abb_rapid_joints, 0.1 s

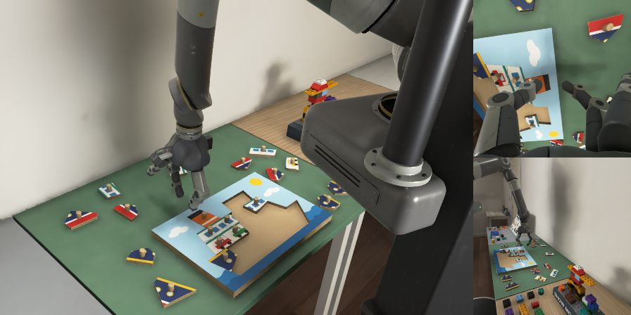R joints -52 59 -20 113 56 23 -35, 441 254 80, 0 0 -100, 98 19 0, 37, tips 0 -31 175, 30 124 157, 0 29 178, -30 122 159. Torso joints 949. Base. Camera -436 630 782, 74 -43 -52, -45 -89 9
MoveAbsJ [-51.6,59.2,-19.9,112.6,55.5,22.8,-35.5], vmax, fine, tool0;
g_MoveTo 37.1;
Set_thumb [0.0,-31.1,175.3];
Set_index [30.3,124.2,157.5];
Set_middle [0.0,29.3,177.8];
Set_ring [-30.3,122.2,159.2];
Set_torso [948.9];
Set_base [0.0,0.0,0.0];

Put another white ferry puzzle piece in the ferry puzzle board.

MoveAbsJ [-51.3,62.0,-20.5,102.8,41.4,28.6,-44.4], vmax, fine, tool0;
g_MoveTo 37.3;
Set_thumb [0.0,-30.5,175.2];
Set_index [30.3,124.8,156.9];
Set_middle [0.0,28.8,177.7];
Set_ring [-30.3,125.5,156.1];
Set_base [-0.1,0.0,0.0];
